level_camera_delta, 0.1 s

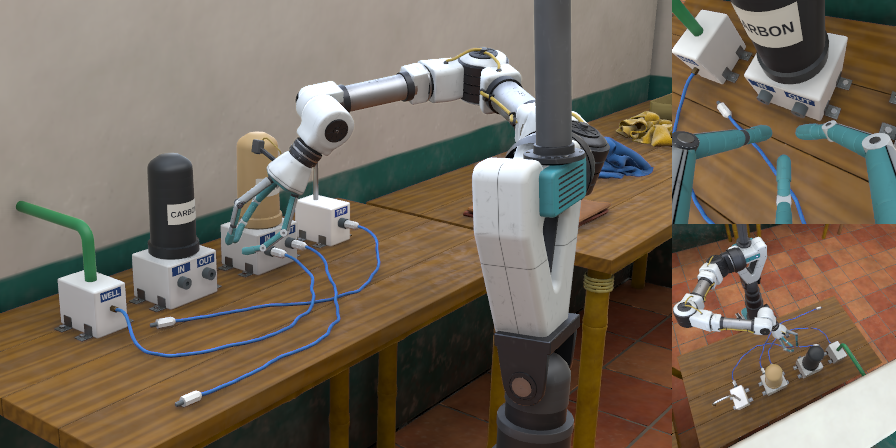R -185 634 1822, -60 80 -4, 59 46 66, 29, tips 0 -21 199, 18 10 200, -18 10 199. Camera 758, 0 31 95, 100 0 0

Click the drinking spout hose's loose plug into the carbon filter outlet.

R470514460477508502501i500500500m500500500
